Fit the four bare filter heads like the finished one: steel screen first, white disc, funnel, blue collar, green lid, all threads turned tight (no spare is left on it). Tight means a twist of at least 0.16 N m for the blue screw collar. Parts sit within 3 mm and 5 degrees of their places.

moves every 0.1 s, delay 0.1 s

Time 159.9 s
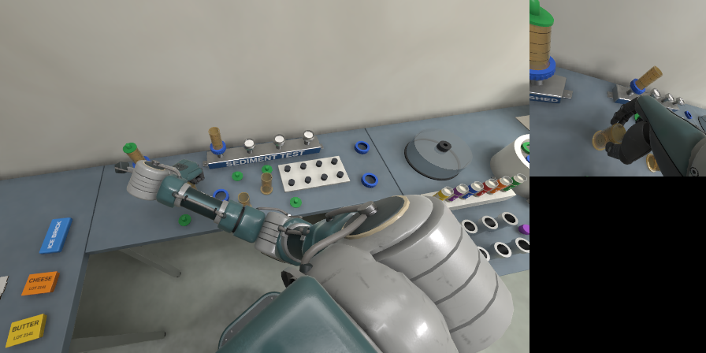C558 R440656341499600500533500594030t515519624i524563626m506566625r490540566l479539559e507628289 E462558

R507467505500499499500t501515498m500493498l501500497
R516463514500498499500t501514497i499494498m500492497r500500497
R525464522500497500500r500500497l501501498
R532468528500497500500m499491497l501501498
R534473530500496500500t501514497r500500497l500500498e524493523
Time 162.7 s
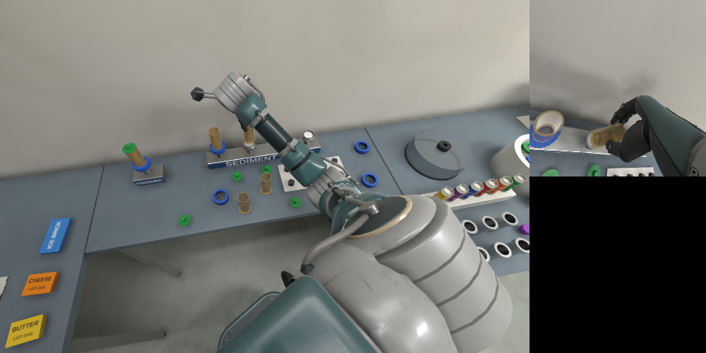C558 R485634384508600500516499599027t515522624i524562625m506565626r490543556l478542551e537618311 E462558

R500508498
R500506498
R499504499
R500502499
R500501499
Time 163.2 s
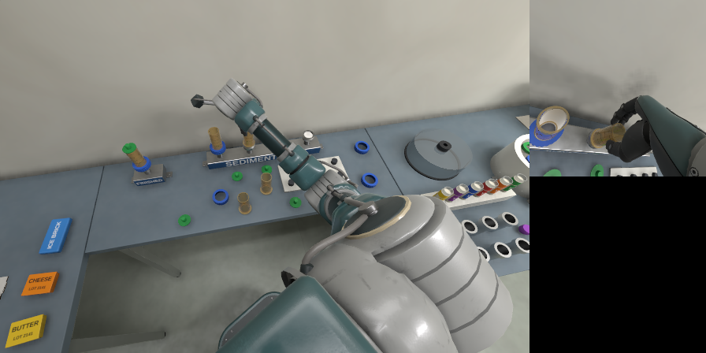C558 R485637384508600500516499599027t515522624i524562625m506565626r490543556l478542551e537618310 E462558

hold
hold
Rt500509498i499497499m500494498
R500500498500501499500t499500500i500499500m500499500
Rt500499500i500501500m500501500
R500499498t500499500i500502500m500502500
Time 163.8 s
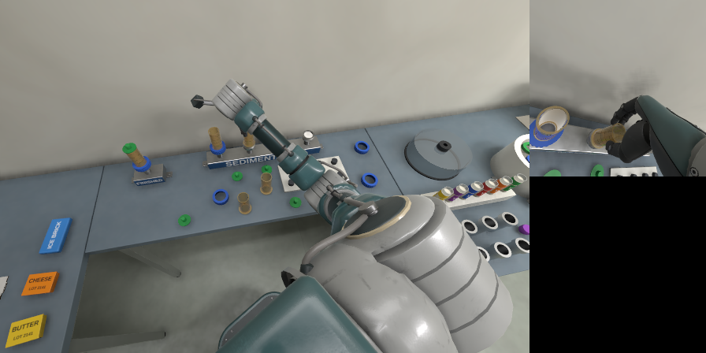C558 R485637384509600500517499598030t515520625i524563625m506566626r490543556l478542551e537618310 E462558

Rt500499500i500503500m500502500
R500498499t500498500i500503500m500503500
R500493499t500493500i500512500m500510500r500498504l500499503
R499486498t500489500i500516500m500514500r500499503
R498475494500498502500t500485500i499519500m500517500r500498507l501498506
R495469489500496504500t500486500i499516500m500515500
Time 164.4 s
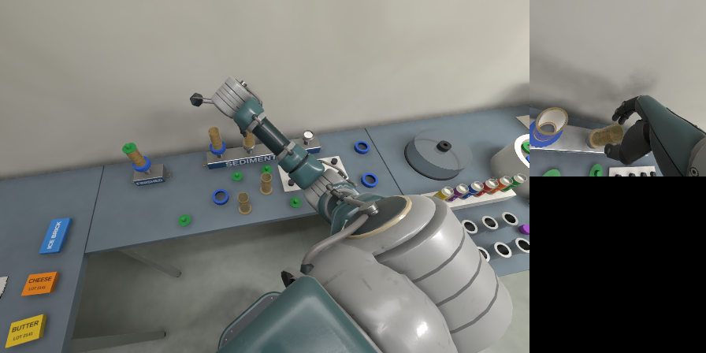C558 R485634384509600500517499599053t515511625i524578625m507579626r490542559l478541554e536617311 E462558

R491473480499492507500t500492500r500500504l500500503
R488484472498487509500t500498500r500500502l500500502
R486494467497485511500r500500502
R486500467498485512500e514510483
R485506468498484512500l501500501
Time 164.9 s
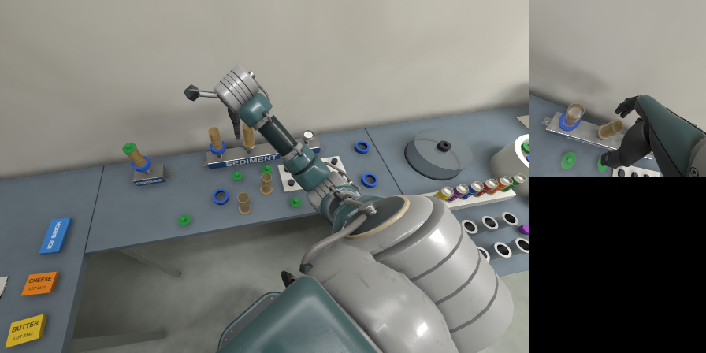C558 R478625372493600497497503600075t515501625i523591625m507591626r490541565l478539559e540621306 E462558

R485510468497484511500
R485515468497485511500
R485519468498485512500
R484525467498484512500r500499501
R484532467498485512500
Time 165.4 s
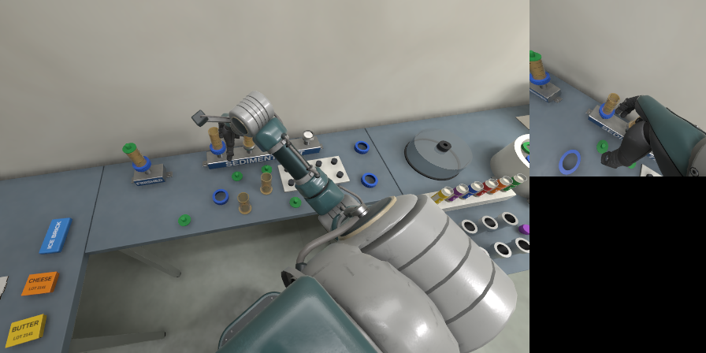C558 R470632355475596488468503595075t515501625i523591625m507591626r490541566l479539559e548627292 E462558

R485540470498487510500
R487546473498489508500
R490548480498492506500
R493547486499496504500
R496539492
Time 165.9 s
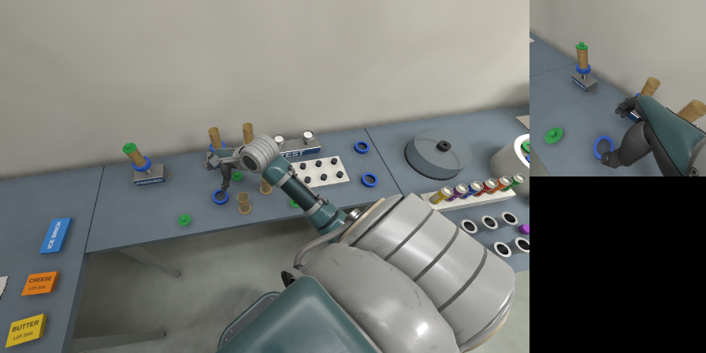C558 R462655342464591479450501586075t515501625i523591625m507592626r490540566l479539560e553631278 E462558

R498528495
R499515497
hold
hold
hold
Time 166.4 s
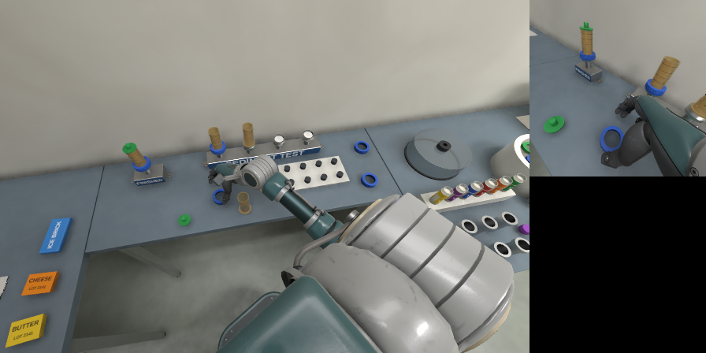C558 R462665340463591479449500586075t515501625i523591625m507592626r490540566l479539560e553631275 E462558

hold
R500506499t500503500i500495500m500495500
R500513498
R500517497t500503500i500495500
R500515498t500503500i500495500m500495500
R500512498t500503500i500495500m500495500
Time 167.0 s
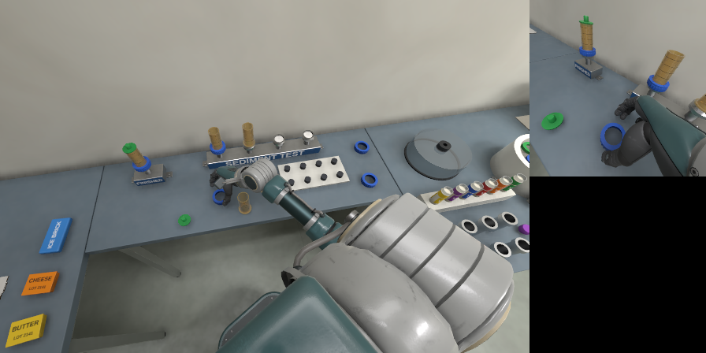C558 R462670340464591478449500586067t515504625i523586625m506587626r490540566l479539560e553632274 E462558

R500507499t500503500i500495500m500495500
R500503499t500503500i500495500m500494500
Rt500503500i500495500m500494499
Rt500504500i500495500m500494500
Ri500495500m500494500
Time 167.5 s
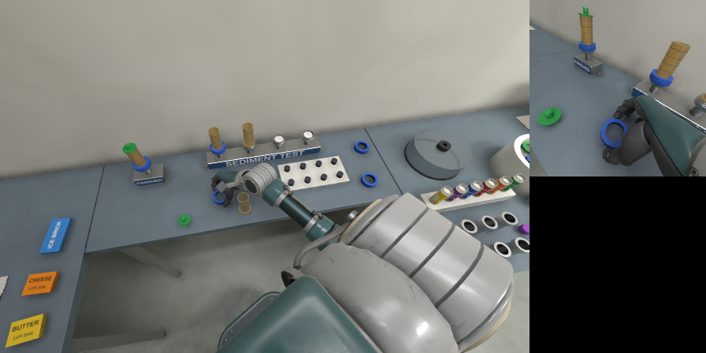C558 R462673340463591479449500586054t515509625i523578625m507578625r490540566l479539560e553632273 E462558

Rt500504500i500495500m500495500
Rt500499500i500495500m500497500
Rt500504500i500499500m500498499
Rt501512499i500497499m499495498r500501498l500500498
R499495499t501519498i499494499m499493498r500500497
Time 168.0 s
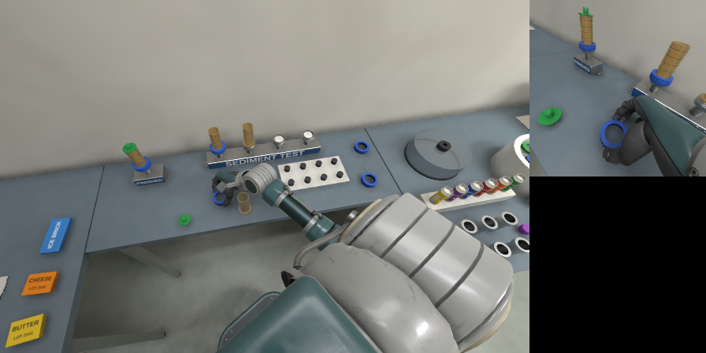C558 R462673340464591479449500586049t515509625i524573626m507574625r490540566l479539559e553632273 E462558

R500488499t501519498i499492499m500492498r500500497l501500497
R500475500t501519497i499490498m500490497r500500497
R502464501m500489497r500500497l501501498
R503455505r500500497l500500498
R506451509r500500497l500500498
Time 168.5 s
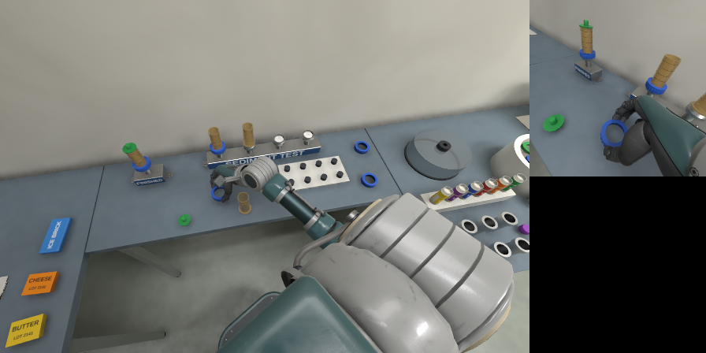C558 R462662340463591479450500586046t515512624i524573625m506573625r490540562l479540556e554631277 E462558

R509451516500499500500
R512453521r500501497l500501498
R515458527
R517463531
R519469536t500520498r500501498l500501498
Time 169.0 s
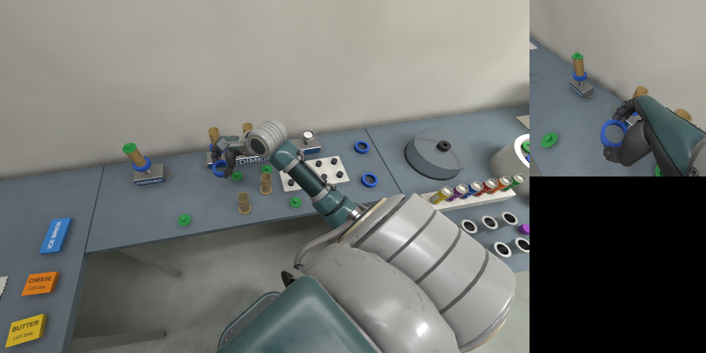C558 R468638352464591479449500586046t515511624i524572625m506573625r490541558l478541553e556625292 E462558

R521474539
R522480542e501484525
R523486543m500490498r500502499e500485523
R522492540
R520497536
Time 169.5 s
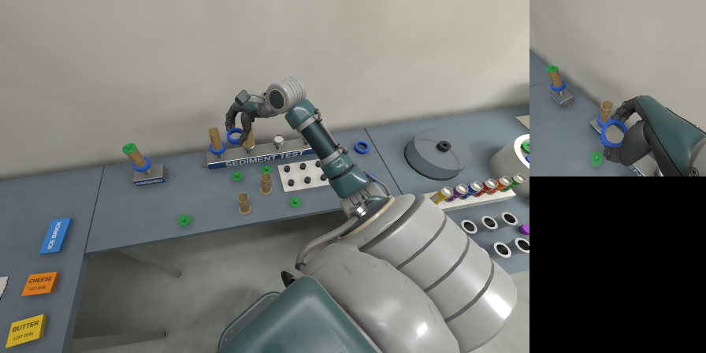C558 R480627373464591478449500586046t514511624i524572625m506573626r490542556l478542551e557616305 E462558

R514503526
R509506516
R504505506
R501501501
hold
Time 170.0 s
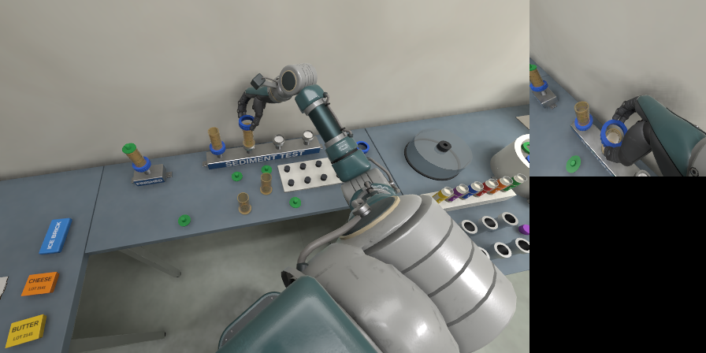C558 R486629384464591478449500586046t514511624i524572625m507573626r490543556l478542551e557614308 E462558

hold
hold
hold
Rt502520497
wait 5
R501504500499500505500
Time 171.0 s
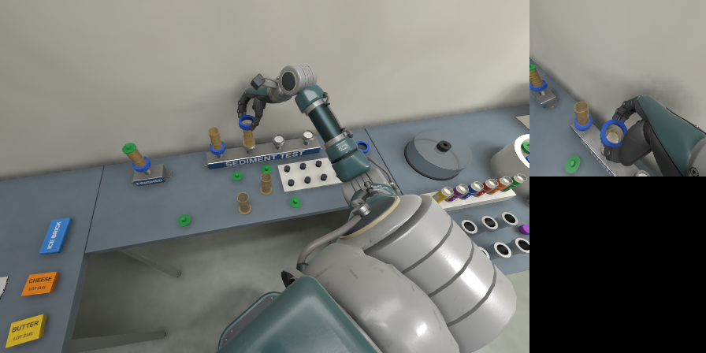C558 R485629384464591478449500586046t515512624i524572625m507573626r490543556l478542551e557614308 E462558

R503508501497500509500
R503510501497500507500
R501508500499500504500
R500507499
R500505498
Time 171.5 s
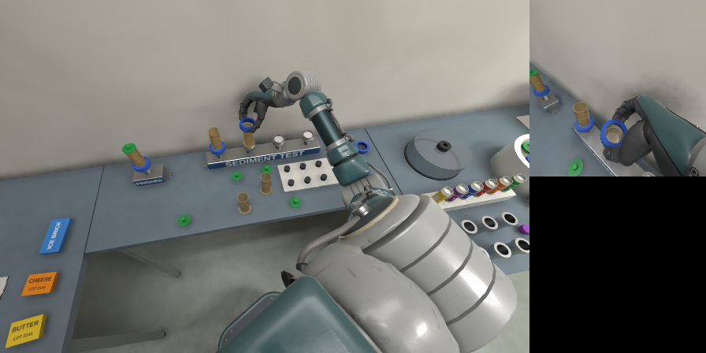C558 R486633384455586475449498586046t515512624i524572625m507573626r490543556l478542551e556617305 E462558

R500503498
R499501498
R498500498
R497500497
R497501497
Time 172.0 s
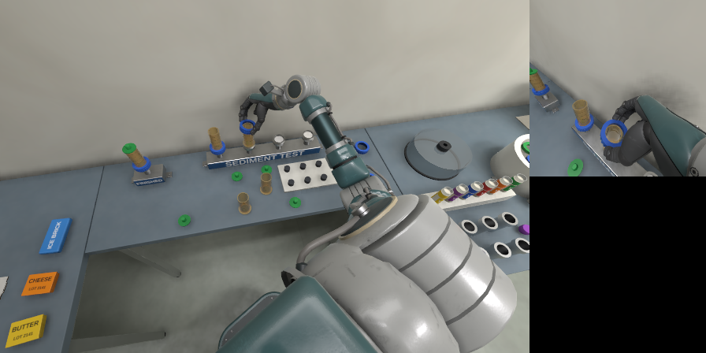C558 R485634384455586476449498586046t515512624i524572625m507573626r490543556l478542551e556617305 E462558

R499502498501500498500
R500503499502500496500
R500503499503500495500
R500502498
hold
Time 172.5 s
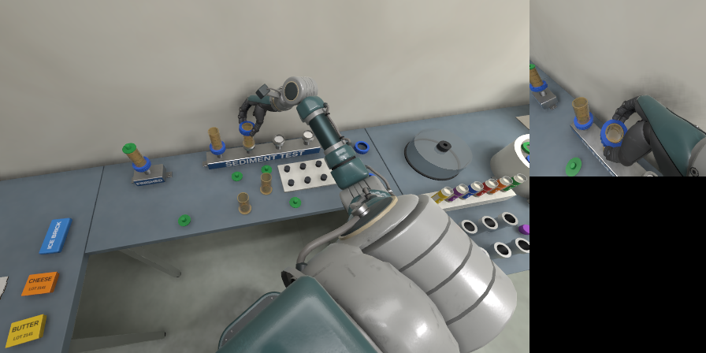C558 R485636384459589478449498586046t515512624i524572625m507573626r490543556l478542551e556617305 E462558

hold
hold
R499502498502500497500
R499506498504500494500
R499512498504500493500
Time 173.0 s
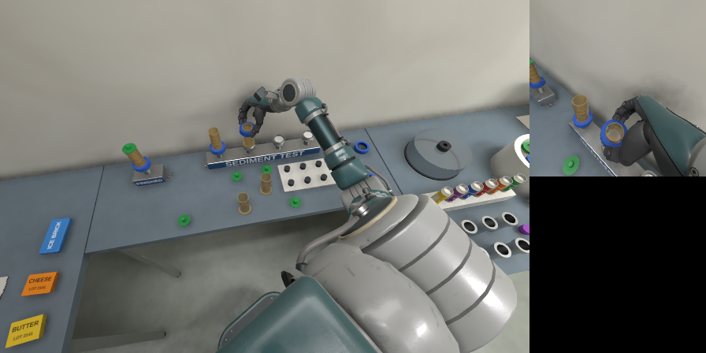C558 R485638384463591480449498586046t515512624i524572625m507573626r490543556l478542551e556617305 E462558

R499517499503500495500
R499520499
R500520499
R500514498
R500509498
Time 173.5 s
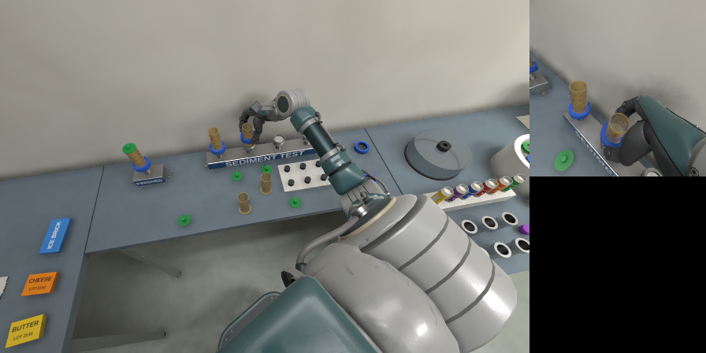C558 R485647384467593482449498586046t515512624i524572625m507573626r490543556l478542551e556619302 E462558

hold
hold
R499499499
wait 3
R499501499
R499503499
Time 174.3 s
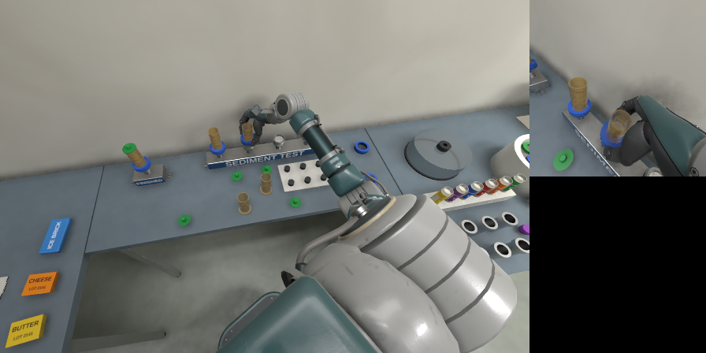C558 R485649384467593483449498586046t515512624i524572625m507573626r490543556l478542551e555619302 E462558

R498505499
R498505499
R499504499
R500502499
R500501499
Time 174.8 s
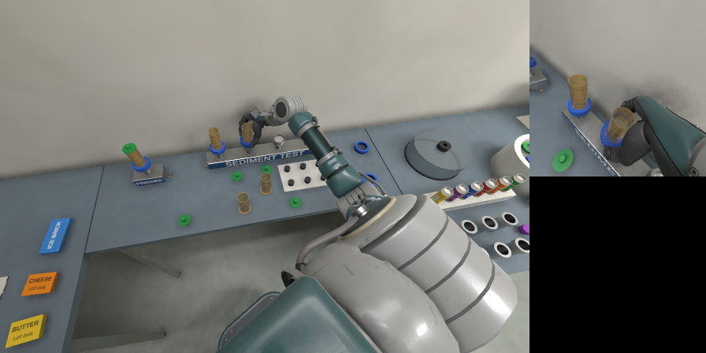C558 R485651384467593483449498586046t515511624i524572625m507573626r490543556l478542551e554619302 E462558

R501501499
R501501498
R501502498500501501500
R500502498500503501500
R500502498499507500500
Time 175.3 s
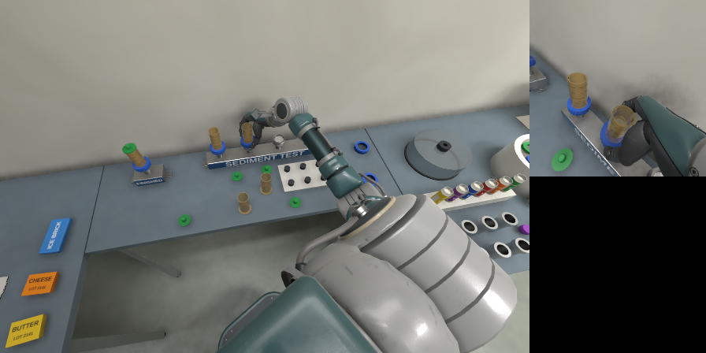C558 R485652384466593483450498586046t515512624i524573625m507573626r490543556l478542551e555620301 E462558

R501502498499512499500
R501502497500516500500
R500502496500519500500
R500502496500519500500
R500501498500516500500
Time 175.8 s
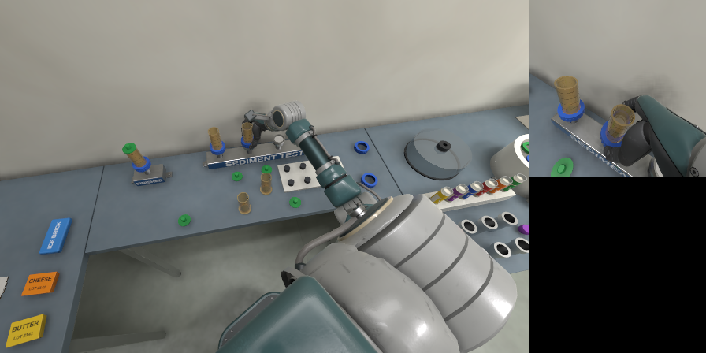C558 R485653384463593491473499596046t515512624i524573625m506573626r490543556l478542551e552625295 E462558

R500500498500512500500
R500500498500508500500
hold
hold
hold
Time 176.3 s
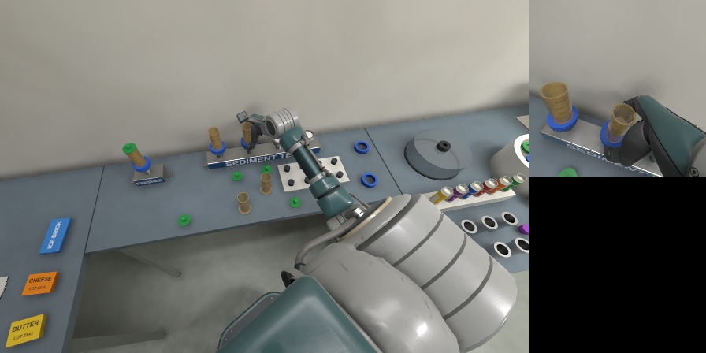C558 R485653384462593497488499599046t515512624i524573625m506573626r490543556l478542551e549627292 E462558

Rt503519498m500489496
hold
R500500499501501500500
hold
hold
R498499499500493500500
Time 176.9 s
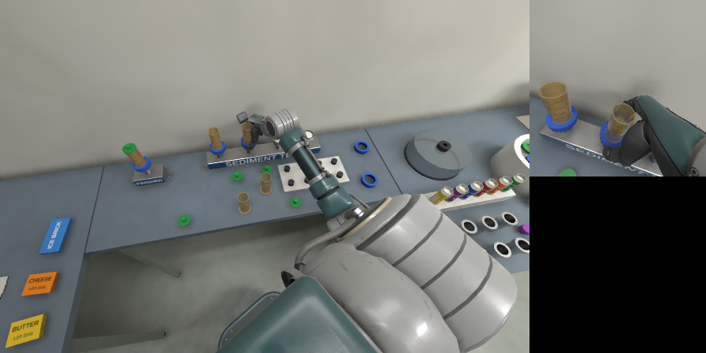C558 R486653384462593498489498599046t516511624i524573625m507573625r490543556l478542551e549627292 E462558

R498499499500486500500
R498499499500482500500t500520497m500490497
R497499499500481500500
R497499499501481500500
R498498499501481500500
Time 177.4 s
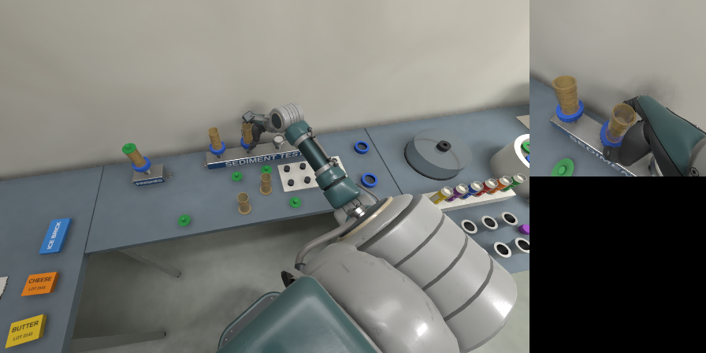C558 R485653384465593487463499593046t515511624i524572625m507573625r490543556l478542551e554621299 E462558

R498498498500481500500
R498498498500482500500
R498496498500489501500
R499494498
R499492498500503500500
